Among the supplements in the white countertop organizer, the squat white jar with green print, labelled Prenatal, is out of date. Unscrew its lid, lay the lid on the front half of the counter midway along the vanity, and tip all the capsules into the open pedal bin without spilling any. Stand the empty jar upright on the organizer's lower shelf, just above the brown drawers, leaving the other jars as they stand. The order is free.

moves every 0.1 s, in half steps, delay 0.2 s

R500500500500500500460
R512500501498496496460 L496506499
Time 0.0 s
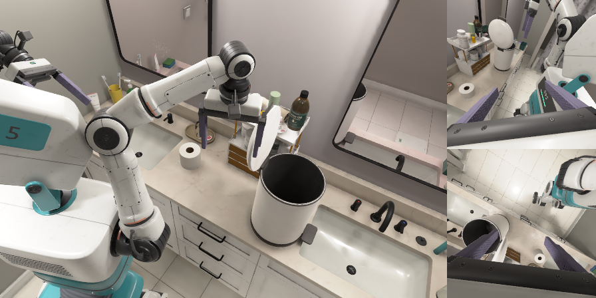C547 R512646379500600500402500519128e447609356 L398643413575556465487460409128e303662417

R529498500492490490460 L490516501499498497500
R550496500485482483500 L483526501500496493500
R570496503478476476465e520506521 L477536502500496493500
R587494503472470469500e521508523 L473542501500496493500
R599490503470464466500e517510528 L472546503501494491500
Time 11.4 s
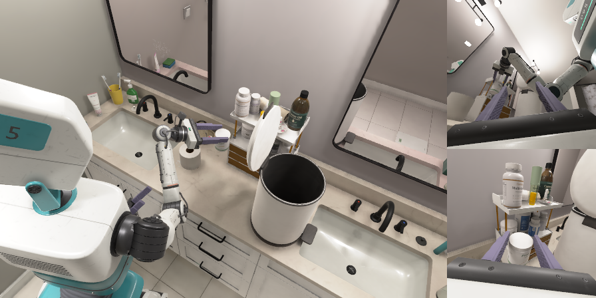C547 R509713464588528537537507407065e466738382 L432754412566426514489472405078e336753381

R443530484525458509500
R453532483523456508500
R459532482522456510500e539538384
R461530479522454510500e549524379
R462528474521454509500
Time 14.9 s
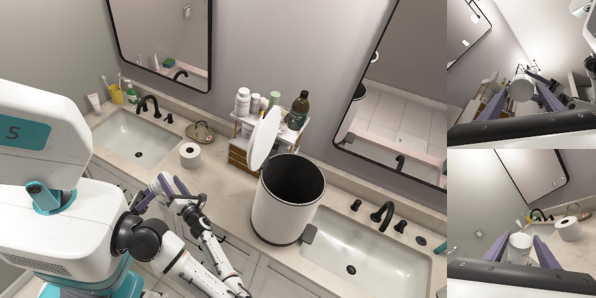C547 R455729418445504584565565539065e522712294 L446741414566426514489472405078e340752385

hold
hold
hold
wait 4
L499500502483518496500
L499500502466538494500
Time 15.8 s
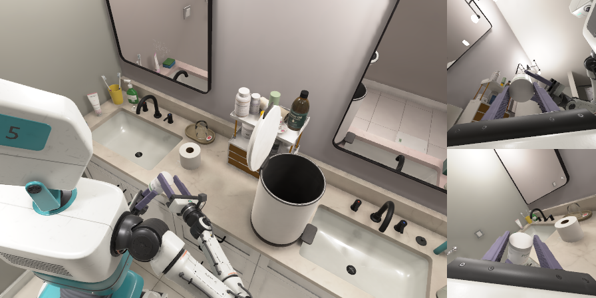C547 R455729418445504584565565539065e522712294 L446741414566426514489472405063e340752385

L499500502451554491500
R500500500 L498500499438566488500
L500500500434572487500e502488526
L500500500434574487500
L499502502434574487500
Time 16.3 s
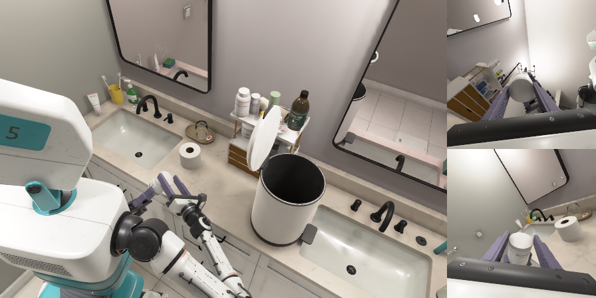C547 R455729418445504584565566539065e522712294 L446741414566426514453444432063e340750387

L500500500434574487500
L500500500434574487500e507488522
L500500500434574487500
L500500500434574487500
L500500500434574487500e507488519
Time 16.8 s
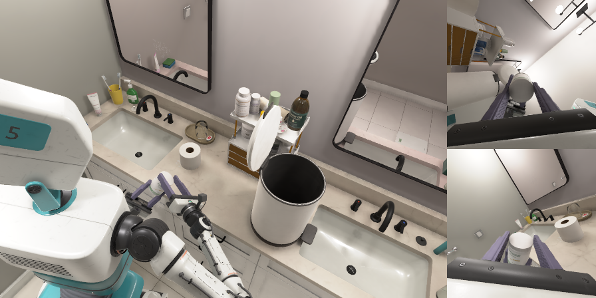C547 R455729418445504584565565539065e522712294 L446741414566426514425437519063e341747394

L500500500434574487500
L500500500434574487500
L500500500434574487500e509488516
L500500500434574487500
L500502500434574487500
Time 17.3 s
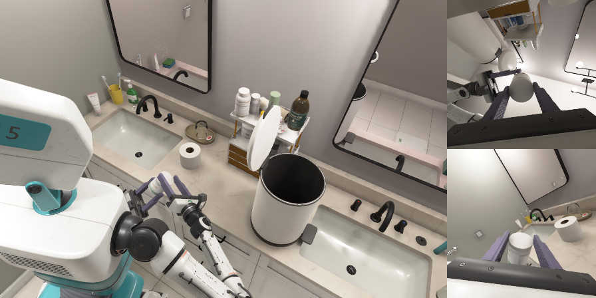C547 R455729418445504584565565539065e522712294 L446741414566426514461483590063e343744398

L500500500434574487500e509490516
L500500500434574487500
L500500500434574487500
L501500498434574487500
L501500498434574487500e511488512
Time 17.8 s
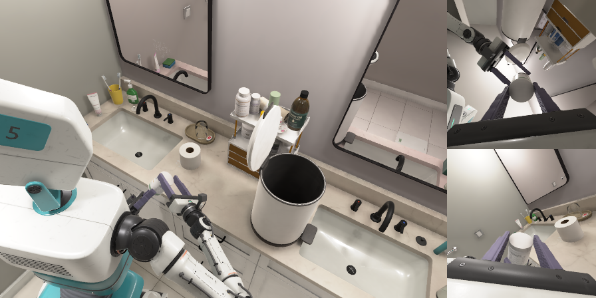C547 R455729418445504584565565539065e522712294 L445741414566426514530543585063e345741402

L500500500432574486500
L500500500434574487500
R499500502502500501500 L500500500435574486500e511490509
L501500498432574486500
L501500498434574487500
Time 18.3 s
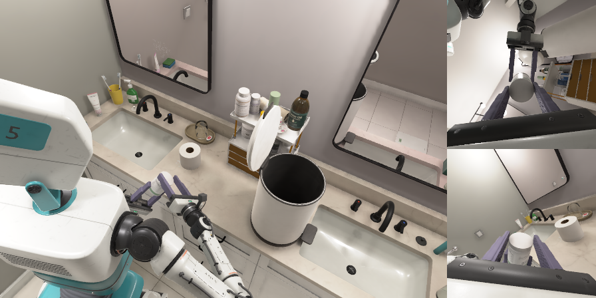C547 R455729418445504583565566539065e522712294 L445741414566427515573568507063e347739404

R500500500 L498500499437572487500
L500500500447560489500e512492508
L500500500461544491500
L498502499479524496500
L494506498e492506494
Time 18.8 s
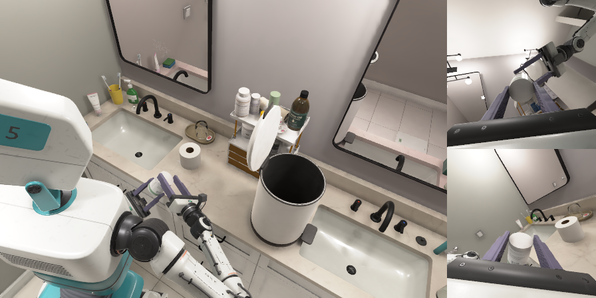C547 R455729418445504583564566540065e522712294 L445742414566427514557537427063e349737407

L488514497498502499500e486514486
L483518496
L487512498
L496504499
hold
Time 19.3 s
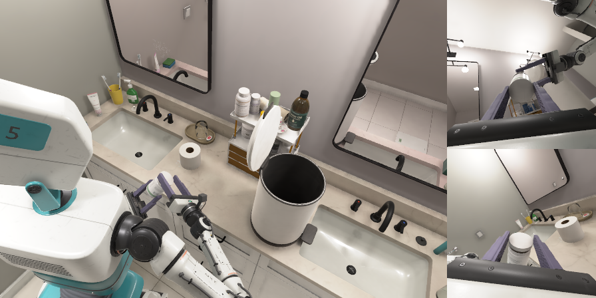C547 R455729418445504583564566540065e522712294 L443744413566426514550528418063e348739405

hold
hold
hold
hold
R523486508502502497500 L497494493
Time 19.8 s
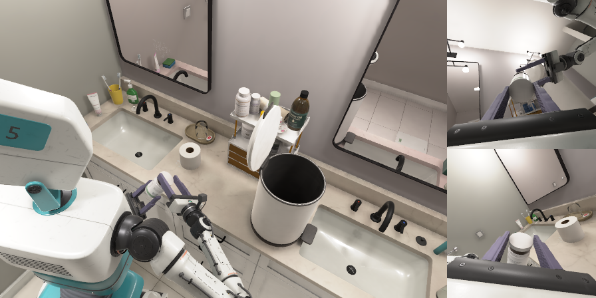C547 R455729418445504583564566540065e522712294 L442745413566426514550528418062e347739404

R549472516502504494500 L500484486503504499500
R573474524505508489500 L514458478505506496500
R590488531509512479500 L528432473504508493500
R597518528508516469500 L532418466506508494500
R591550522504518462500 L527416463508510496500e506466531
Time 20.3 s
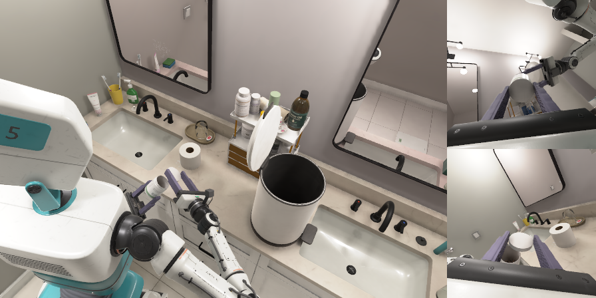C547 R465725421448505585569561539065e525707294 L443740410565425512548529417063e347737406

R584570515501518460500 L524418461506510494500e509466530
R579580507499516458500 L523422462505510496500e509470526
R572586500498516460500 L518436469505508496500e507476519
R569588498498514463500 L513452477e507482512
R567590494499514466500 L506474487503502499500
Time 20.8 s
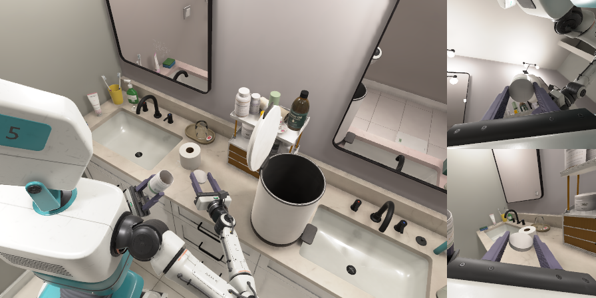C547 R489739427464517592590532529065e524707293 L451718400563422502542531415063e348729414

R563590492497514472500 L502492497503502499500
R563584492496514478500
R562574491496514485500
R542564492497510493500e477534502
R517554497499506497500
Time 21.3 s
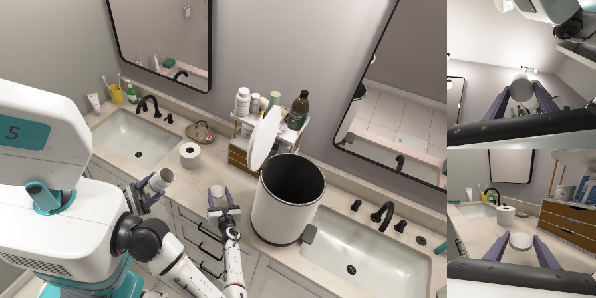C547 R508763426483526595599503516065e516719291 L453711397562421499540533415063e349726415

R504538501498502499500 L500500500
R500524500
R498512499
R500502500500500500519
R500500500
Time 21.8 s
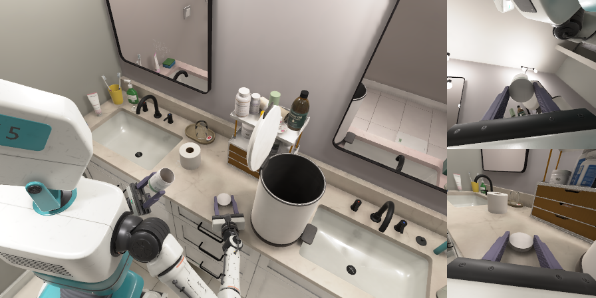C547 R513776425489527595599500512065e511727292 L453711397562421499541533415063e349727415

hold
hold
hold
hold
hold
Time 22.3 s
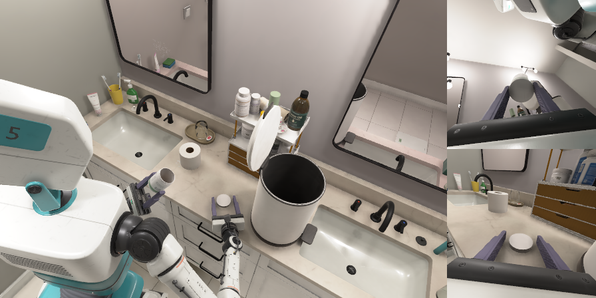C547 R513777425489527595599500512084e511727292 L453712397562421499541533415063e349727415

hold
R498472496
R489442491503496502500
R463426487511484509500
R438418485518474517500
R430412482522470524500
R433412474523468530500e499488490
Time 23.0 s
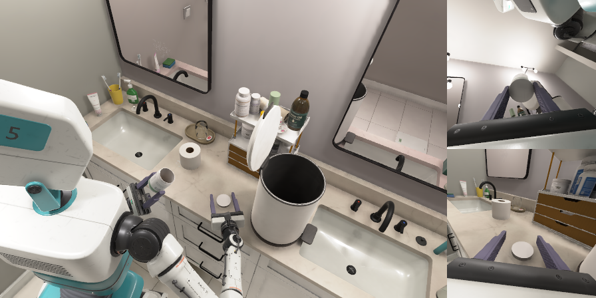C547 R509766423483524596599503517084e513722289 L453712397562421499541533415063e349727415

R437414468521466533500
R442418461519464532500
R441420451518462531500
R440422443516460530500
R435424435512458525500
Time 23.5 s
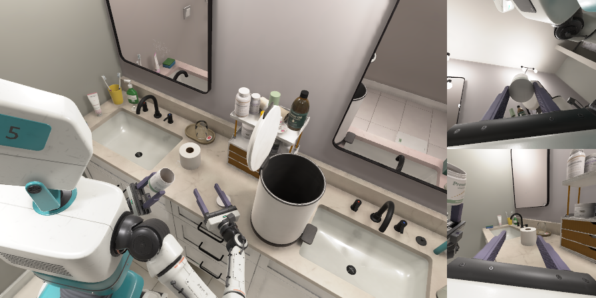C547 R490740413449494586582524551084e514717286 L453712397562421499541533415063e349727415

R433428431510460521500e513472494
R431430430506466516500e498478482
R432434436502472511500e472500469
R436440462500480507500e465520477
R441448494499488504500e476526493
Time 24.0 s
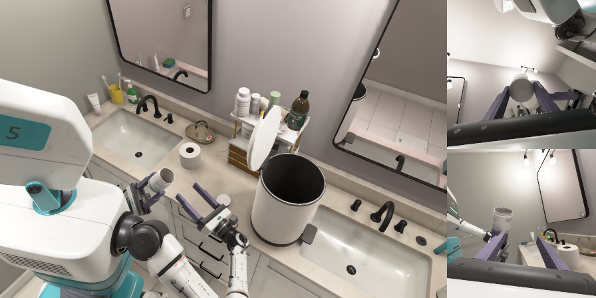C547 R474722397427476564556533576084e515712284 L453712397562421499540533415063e349727415

R450458517e495522511
R461468527e511514519
R471476529e518508524
R478482522500500500466e516504520
R488490511
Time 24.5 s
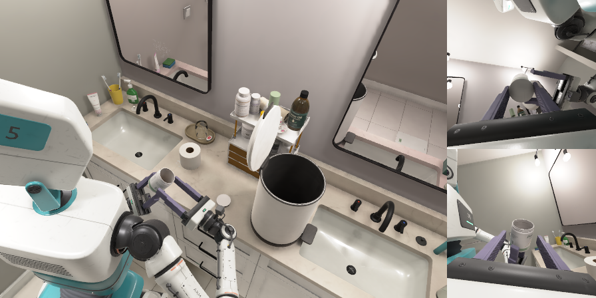C547 R459708395422473556546535581084e511717283 L453712397562421499541533415063e349727415

hold
hold
hold
hold
hold
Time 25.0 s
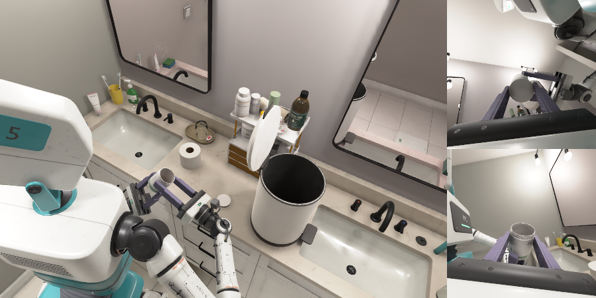C547 R456706398422473556546535581061e513717285 L453712397562421499541533415063e349727415

hold
L500500500500500500519
hold
hold
hold
hold
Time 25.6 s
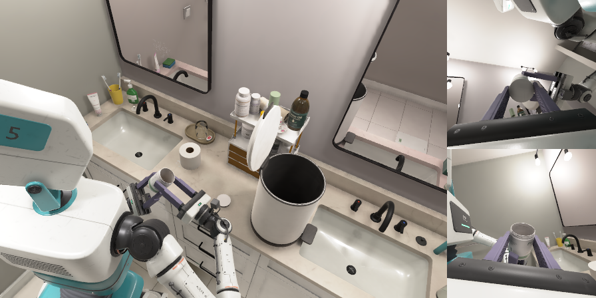C547 R456706398422473556546535581061e513717285 L453712397562421499540533415066e349727415

hold
L490512501
L473534501
R511492495502498497500 L456556502
R531482487508496488500 L444570501498500499500
R553470478515494481500 L442572500e480524479
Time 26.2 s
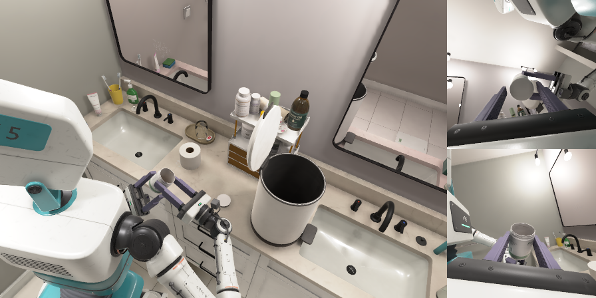C547 R456706398422474556546535581061e513717285 L450715397562422499540533415081e347728415

R572460468518492476500e502498501 L451560501
R580456462519492472500e501504503 L468538501
R584458457517494471500e502510508 L488516499
R585460456516498472500e501512510
R588462455516502472500 L500498500
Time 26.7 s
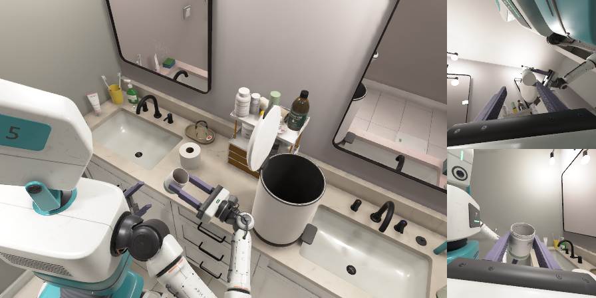C547 R472698391414483549547515587061e514715285 L437731397562421499540532415081e342733410

R589466453515504474500
R589470453512506474500
R592474456512510474500e512486503
R595476458511514476500e512482503
R599478463510518478500e514484507
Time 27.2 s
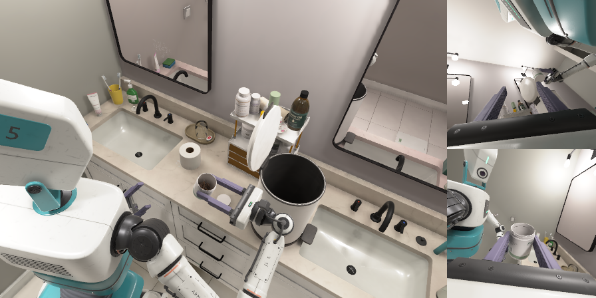C547 R496688379413500550550491586061e516715287 L437732397562421499541532415081e342734410

R602478469508522477500e518482509
R606480482508524477500e522478514
R607480494508526477500e524474518
R610480511508530477500e527470521
R611480528509532475500
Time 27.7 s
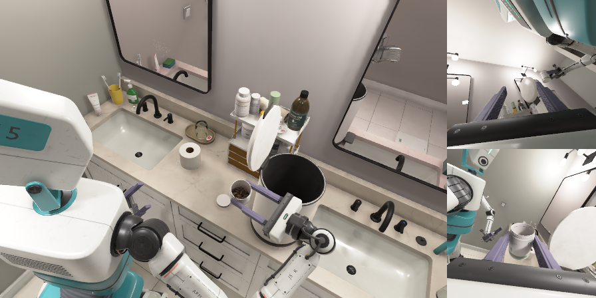C547 R524682370425513565560471575061e520710289 L437731397562421499541532415081e342733410

R607484545508534474500
R604488557506534470500
R600494562504532464500
R594502565504532462500
R583508560504528457500
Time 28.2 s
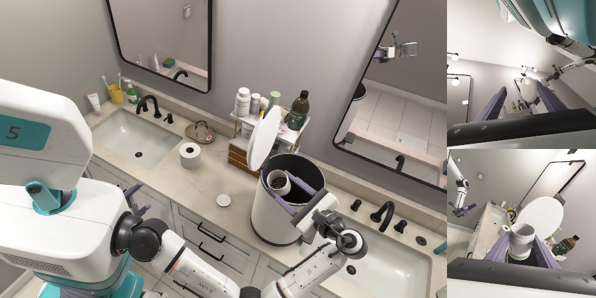C547 R553678379451523584569450553061e527702296 L437732397562421499541532415081e342733410

R569512551504524455500e503492502
R554512541503520452500
R540512527502514451500
R529510517501510452500
R521510512501508455500
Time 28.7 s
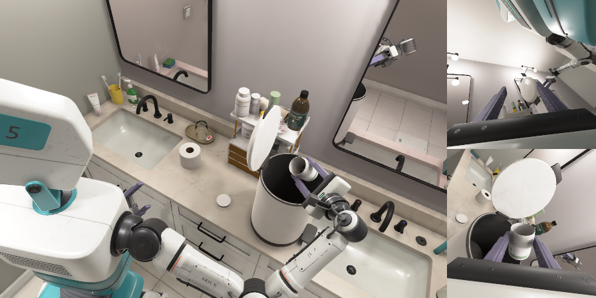C547 R573679394484533593553423536061e530698299 L437732398562421499541532415081e342733410

R514510507501506455500
R511506505499504454500
R508504503499504454500
R503504502501502455500e483518479
R502504501500502457500
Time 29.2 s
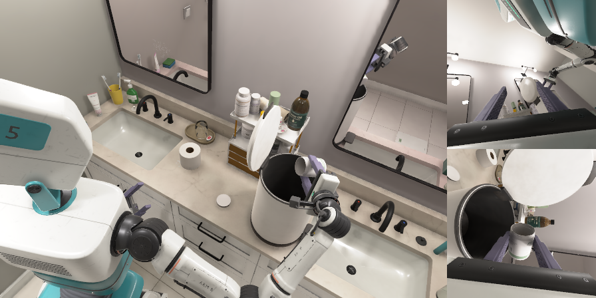C547 R579682397506534594517407533061e527703296 L437732397562421499541532415081e342733410

R501502498498502456500
R498500499498502456500
R498502499498502456500
R498502499498502456500
R496500499497502455500
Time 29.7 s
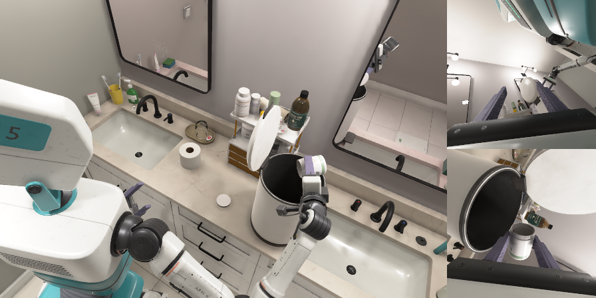C547 R579683397522528594477408533060e522709291 L437731397562421499541532415081e342734410

R496498499497504455500
R493498500498504456500
R493500500498502456500
R494500498497502457500e477518487
R494500498497504464500
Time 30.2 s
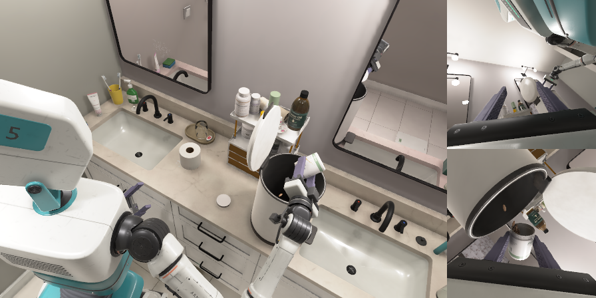C547 R578683397535517592441427536060e516716288 L437732397562421499541532415081e342734410

R493500500497504472500
R494500501498502482500
hold
hold
hold
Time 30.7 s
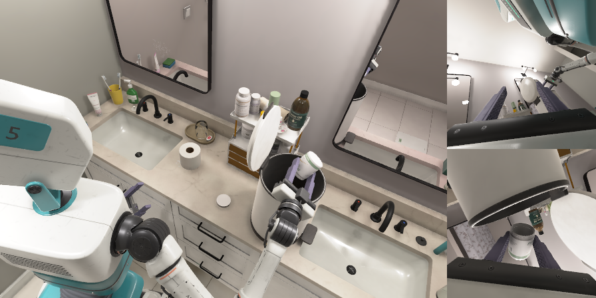C547 R576683397541507591423449539060e511720286 L437732397562421499541532415081e342734410

hold
hold
hold
hold
hold
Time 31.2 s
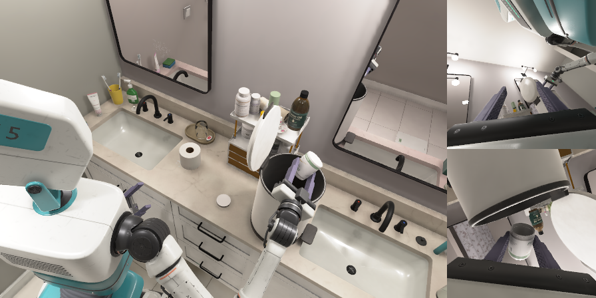C547 R576683397541507591423450539060e511720286 L437732397562421499541532415081e342734410

hold
R479496484503494507500
R456490468506488516500
R433486453507482526500
R418488443507478533500
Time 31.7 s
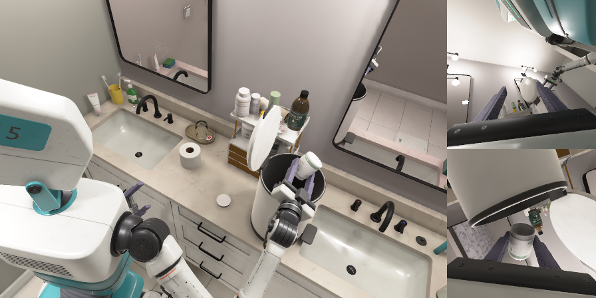C547 R575683396539508592423448537060e510721285 L437732398562421499541532415081e342734410

R411492438506474538500
R410496440504472541500
R415504448502472544500
R421514457501474546500e471502483
R430522468499476548500e473498482
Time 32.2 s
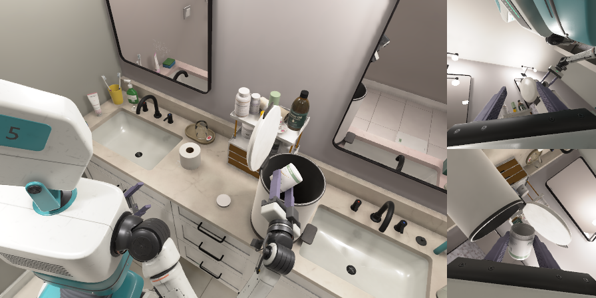C547 R553680380517512598438424520060e501725280 L437732397562421499541532415081e342734410

R436528477498476547500e480500487
R444532487495478547500e489514505
R449536497494480549500e491518511
R454538508494482549500
R458540516494486549500
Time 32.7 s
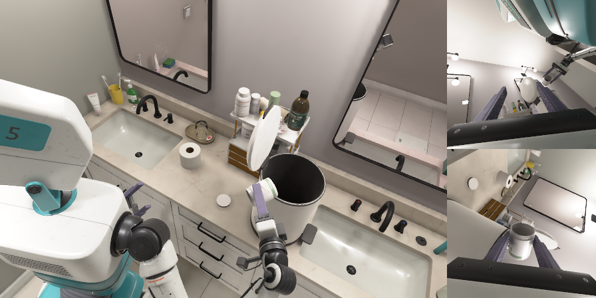C547 R535686372489515598474404512060e494727277 L437732397562421499541532415081e342734410

R462542525494490549500
R465540532494492549500
R469540539496494550500
R473540547498498549500e481512499
R479538553500504550500
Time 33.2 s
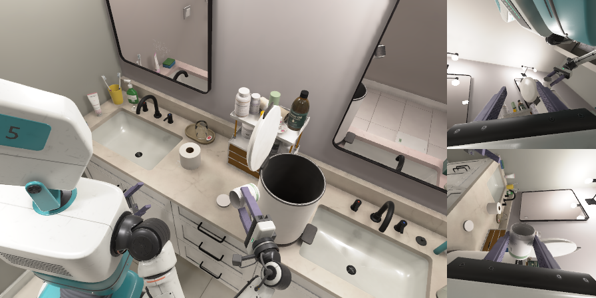C547 R523697377471511595519403517060e490729277 L437732397562421499541532415081e342733410

R484536559501508549500
R487534566504512548500
R491532571504514548500
R496528572505518547500
R499526574506522545500e478520514
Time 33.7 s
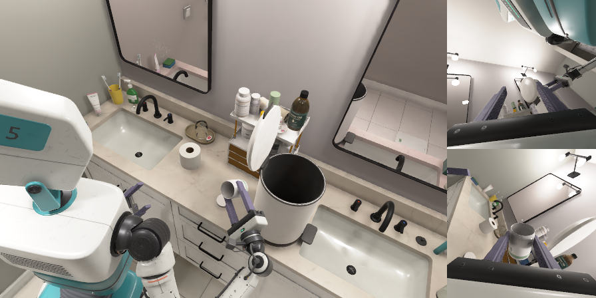C547 R517709394474494596566426513060e482737280 L437732397562421499541532415081e342734410

R504524577507526543500e489514512
R508524578508528542500e494516520
R511522574508530539500e498520528
R511520574509532537500e513518531
R511518574509534537500
